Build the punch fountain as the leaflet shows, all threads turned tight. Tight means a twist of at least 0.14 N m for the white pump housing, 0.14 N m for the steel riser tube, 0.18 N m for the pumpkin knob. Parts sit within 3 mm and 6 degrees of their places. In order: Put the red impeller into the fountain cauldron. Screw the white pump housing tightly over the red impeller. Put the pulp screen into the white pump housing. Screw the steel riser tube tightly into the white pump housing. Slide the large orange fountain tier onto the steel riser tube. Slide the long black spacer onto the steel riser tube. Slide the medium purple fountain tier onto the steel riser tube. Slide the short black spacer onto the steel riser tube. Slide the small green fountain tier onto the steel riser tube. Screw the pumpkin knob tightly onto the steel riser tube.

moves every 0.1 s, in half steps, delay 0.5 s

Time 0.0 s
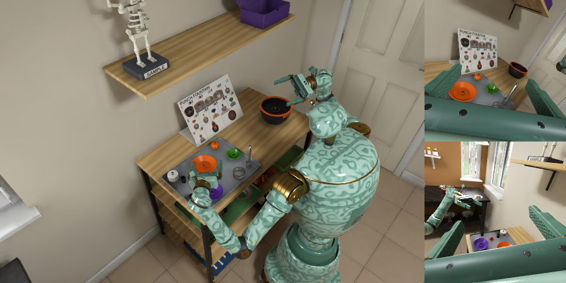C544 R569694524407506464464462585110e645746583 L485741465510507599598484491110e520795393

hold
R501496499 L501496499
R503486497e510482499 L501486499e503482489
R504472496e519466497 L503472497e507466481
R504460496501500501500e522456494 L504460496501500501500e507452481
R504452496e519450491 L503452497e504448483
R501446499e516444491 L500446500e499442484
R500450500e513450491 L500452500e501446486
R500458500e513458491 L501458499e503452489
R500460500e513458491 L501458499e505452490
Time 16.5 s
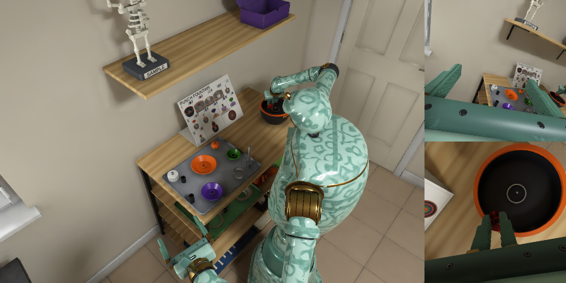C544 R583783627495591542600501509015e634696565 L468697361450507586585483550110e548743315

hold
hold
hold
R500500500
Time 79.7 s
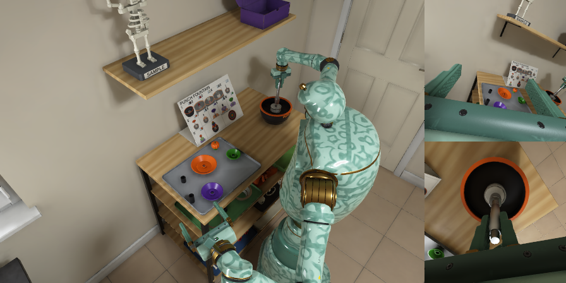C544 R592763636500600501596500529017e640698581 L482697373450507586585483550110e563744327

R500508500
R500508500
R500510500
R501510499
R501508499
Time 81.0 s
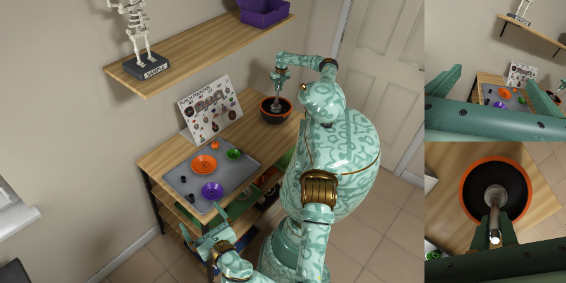C544 R592768636501600501596499529017e638699582 L482698373450507586585483550110e563744327

hold
hold
R501498499500550500500
R501498499500600500500
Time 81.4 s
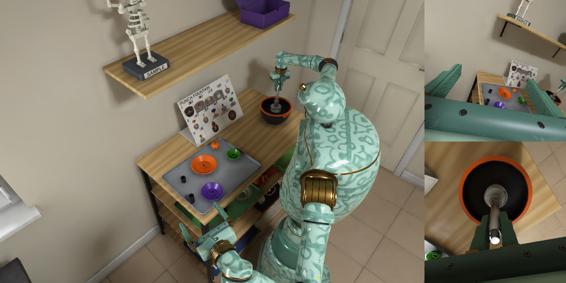C544 R592768636500600501596499529017e639699582 L482698373450507586585483550110e563744327

R500498500499620501500
R501498501499622501500
R500498500499624501500
R501498501499624501500
R501498501499624501500e500502500
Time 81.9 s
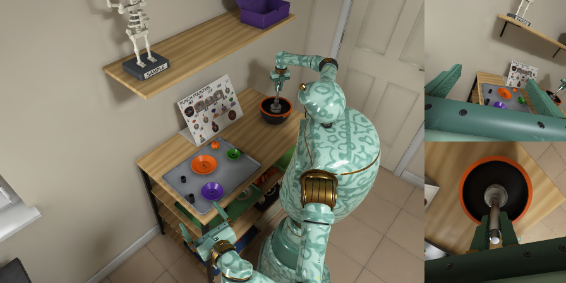C544 R592768636501600501600499495017e639698582 L482697373450507586585483550110e563744327

R501498501500622503500
R501498501500624503500
R501498501500624503500
R501498501500624503500
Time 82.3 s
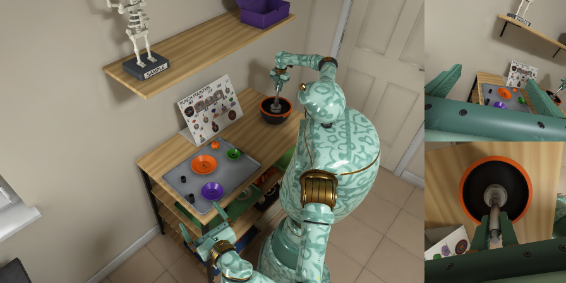C544 R591768636501600501559500419017e638697582 L482697373450507586585483550110e563744327

R501498501500624503500
R501498501500624503500
R501498501500624503500
R501498501500624503500
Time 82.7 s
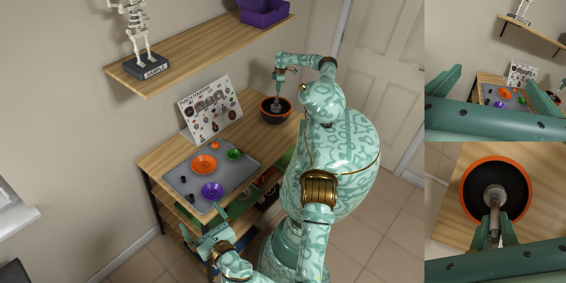C544 R591768636501600500475501403017e637696582 L482698373450507586585483550110e563744327

R501498501501624501500e503494497
R501498501501622501500
R501496501501624501500
R501496501501624501500
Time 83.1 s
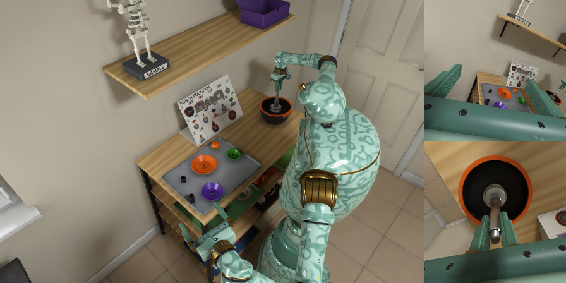C544 R592769636501600500408501460017e636695582 L482698373450507586585483550110e563744327

R500496500501624501500e500492500
R500496500501624501500
R500498500501614501513
R500498500501574501500
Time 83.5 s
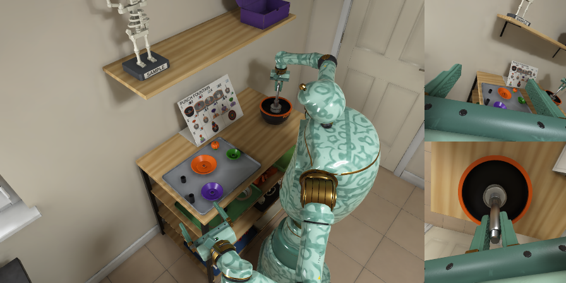C544 R592769636501600500411501546017e636694582 L482697373450507586585483550110e562744327

R500498500501530501500
R500498500
R500500500500492500500
R500500500500448500500
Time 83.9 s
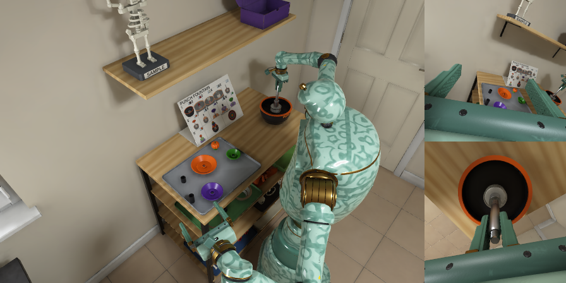C544 R592769636501600500479500598017e636692582 L482697373450507586585483550110e562744327

R500500500500404500500
R500500500500382500500
R500500500501378499500e506516500
R500500500501376499500
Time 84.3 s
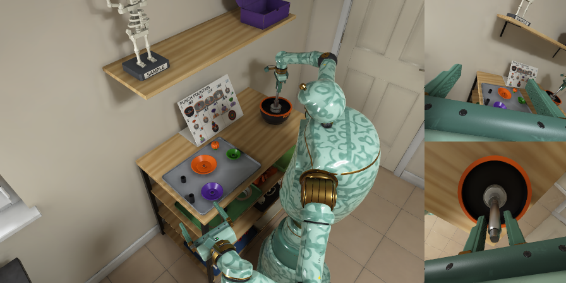C544 R592768636500600501490499599030e636691582 L482697373450507586585483550110e562744327

R499500499500376500500
R501500499500376500500
R501498499500376500500
R501498499501376499500
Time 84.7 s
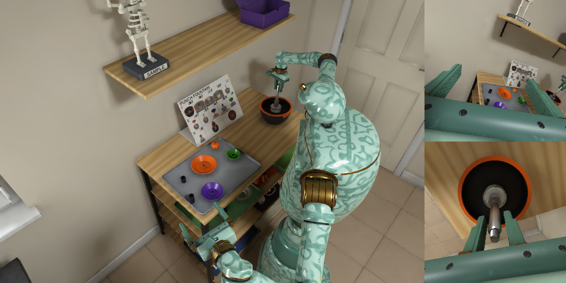C544 R592769636500600500423500564030e636693582 L482698373450507586585483550110e563744327

R500500500501376499500
R500500500500376500500
R500500500500376500500
R501500501501376501500
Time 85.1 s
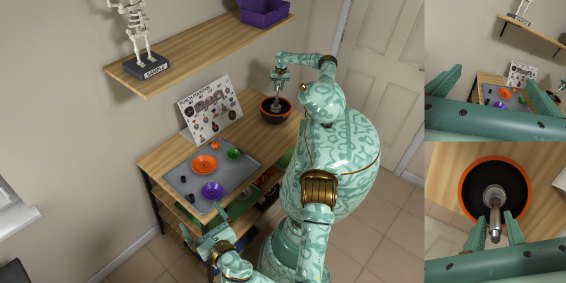C544 R592768636500600500402500480030e637695582 L482697373450507586585483550110e562744327

R503500500503376500500
R501498499501376499500
R500498500501376499500e503512500
R500500500500376500500
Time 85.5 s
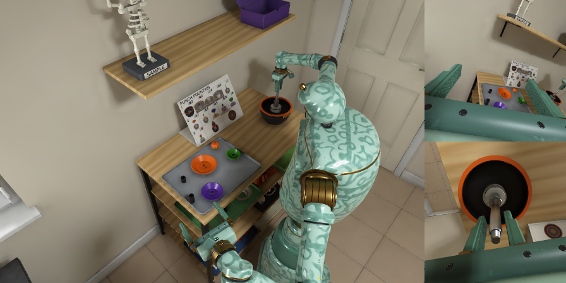C544 R592768636500600500454500411030e637696582 L482697373450507586585483550110e562744327

R500500500500376500500
R500500500501376499500
R500498500503376500500
R500500500501376501500
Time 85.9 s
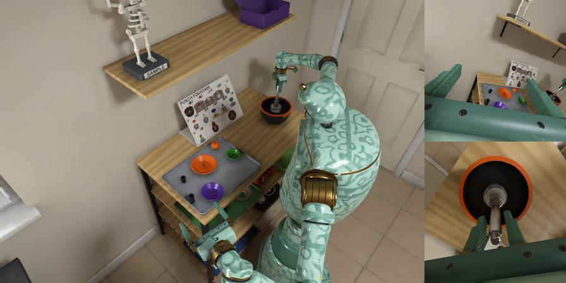C544 R592768636501600500542500409030e638697582 L482698373450507586585483550110e562744327

R501500499500384500470
R501500499500426500500
R503498500500472500500
hold
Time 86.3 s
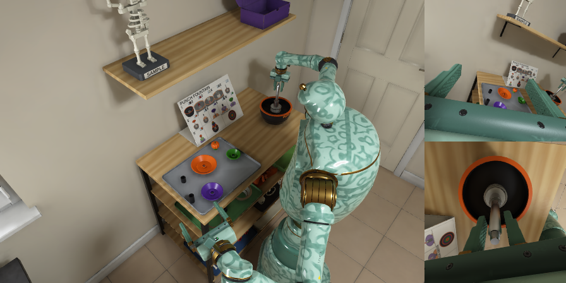C544 R592768636501600501597500476030e638698582 L482697373450507586585483550110e562744327

hold
hold
R500498500500550500500
R500498500500600500500
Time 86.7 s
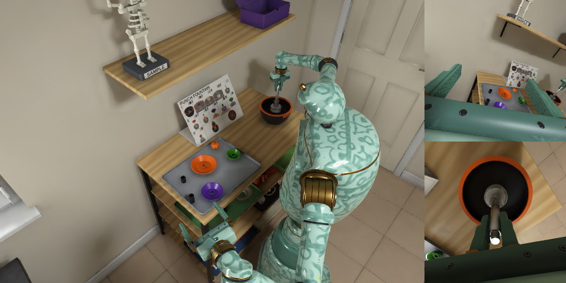C544 R592769636500600500595500531017e638698582 L482698373450507586585483550110e562744327

R500498500500624500500e500500500
R501498499500624500500
R500498500499624501500
R500498500499622501500
R500498500499622501500
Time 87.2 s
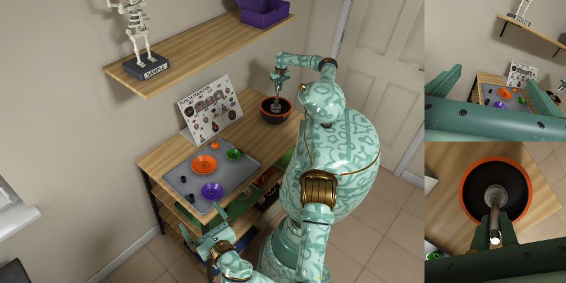C544 R592769636501600500600499508017e638698582 L482697373450507586585483550110e562744327

R500498500499624501500
R500498500499624501500
R500498500499622501500e501498499
R500498500500622503500
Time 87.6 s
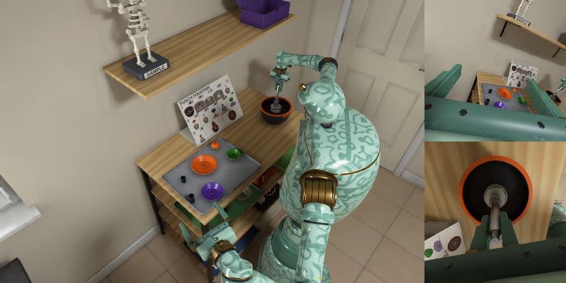C544 R592769636501600500568500427017e638697582 L482697373450507586585483550110e562744327

R500498500500624503500
R500498500500624503500
R499498501499624501500
R499498501499624501500e501500499
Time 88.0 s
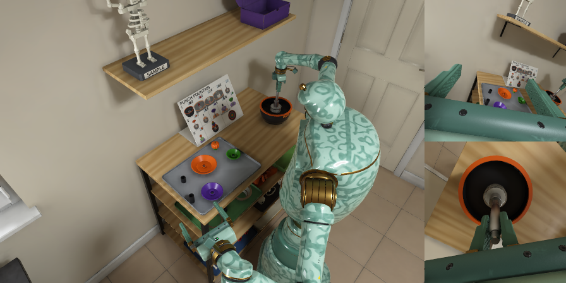C544 R592769636501600500486500401017e637696582 L482697373450507586585483550110e562744327

R500498500500624503500
R500498500500624503500
R500498500500624503500
R500498503500624503500
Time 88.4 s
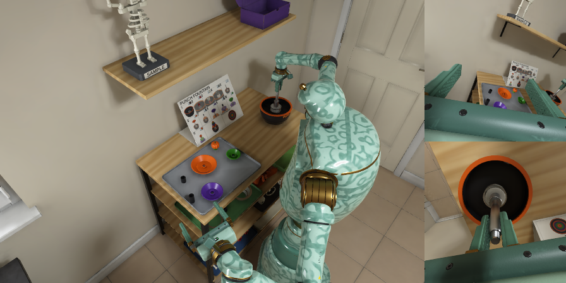C544 R592769636501600500414501449017e637695582 L482698373450507586585483550110e562744327

R500498503500622503500
R500498500500624503500
R500498500500616503513
R500498500500574503500
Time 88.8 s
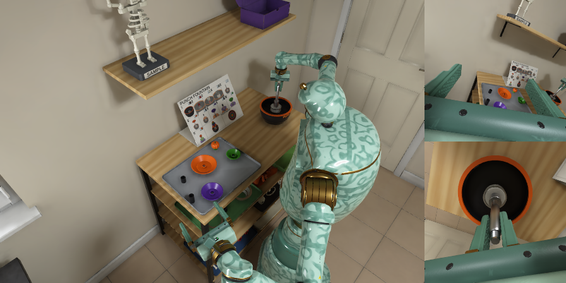C544 R592769636501600500406501535017e636694582 L482698373450507586585483550110e563743327

R500498500501530501500
hold
R500500500500492500500
R500500500500450500500
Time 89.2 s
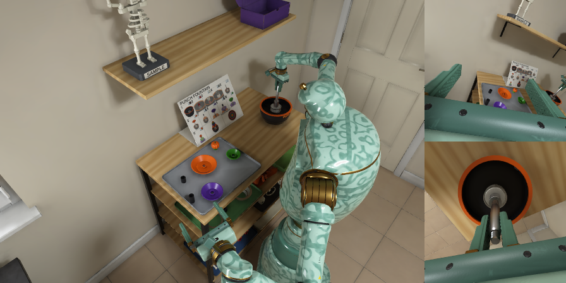C544 R592769636501600500468500595017e636692582 L482698373450507586585483550110e563743327

R500500500500404500500e507516499
R500500500500380500500
R500498500500376500500
R501498499501376499500
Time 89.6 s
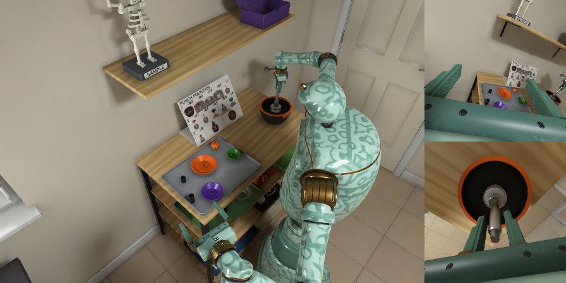C544 R592769636500600501490499599030e636691582 L482697373450507586585483550110e563743327

R501500499501378499500
R501500499500376500500
R500500500500376500500
R500500500501376499500
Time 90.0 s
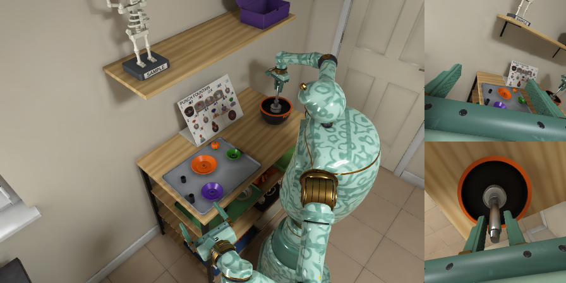C544 R592769636500600500430500571030e637694582 L482697373450507586585483550110e563744327

R500500500501376499500
R500498500500376500500
R501498501500376500500
R503500500500376500500
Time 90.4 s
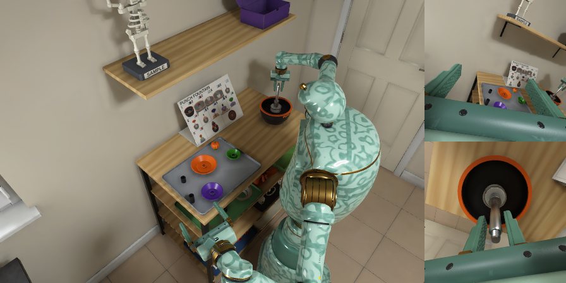C544 R592769636500600500401500490030e637695582 L482697373450507586585483550110e563744327

R500500500503376500500e506512500
R500500500503376500500
R500500500501376499500
R501500499501376499500
